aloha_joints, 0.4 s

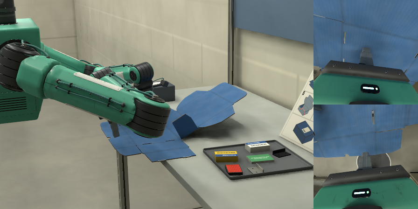R joints 69 35 -88 137 58 -88 98, 381 -63 48, 19 17 -97, 4 -99 -17, 0. L joints 58 27 -68 106 57 -100 71, 547 81 16, 12 1 -99, 3 -100 -1, 0. Torso joints 633. Base. Camera 35 -1687 602, 28 92 -27, 95 -30 -3
[1.005, 0.473, -1.193, 1.849, 0.988, -1.752, 1.237, 0.00, 1.200, 0.615, -1.535, 2.384, 1.009, -1.529, 1.715, 0.00, 0.633, 0.000, 0.000, 0.000]

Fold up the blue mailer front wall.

[0.997, 0.475, -1.200, 1.842, 0.979, -1.740, 1.233, 0.00, 1.183, 0.480, -1.569, 2.383, 1.001, -1.623, 1.841, 0.00, 0.632, 0.000, 0.000, -0.001]
